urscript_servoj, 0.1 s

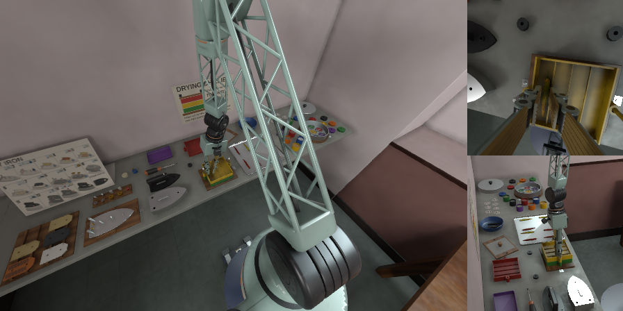R joints 3 44 130 61 14 -64, 602 40 83, 0 21 -98, 0 -98 -21, 18. Torso joints 252. Base. Head -28 49. Camera 49 174 838, 58 -31 -75, -47 -88 0
servoj([0.0547, 0.7656, 2.2750, 1.0712, 0.2415, -1.1126])
rq_move(229)
set_torso([0.252])
set_base([0.000, 0.000, 0.0000])
set_head([-0.4847, 0.8504])

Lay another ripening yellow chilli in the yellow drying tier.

servoj([0.0547, 0.7448, 2.2785, 1.0161, 0.2496, -1.0556])
rq_move(218)
set_head([-0.4822, 0.8480])
